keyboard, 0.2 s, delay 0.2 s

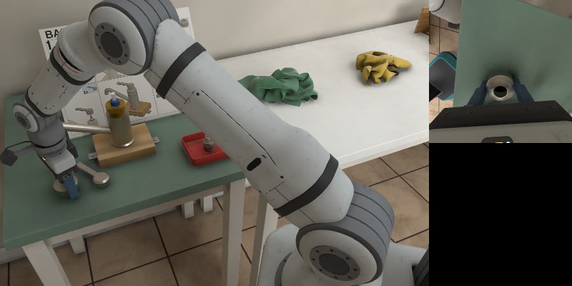R -359 671 620, 1 100 0, -68 0 73, 55. Base. Camera 687, 0 65 76, 100 0 0

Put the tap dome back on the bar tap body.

> d5 r22 q1 x13
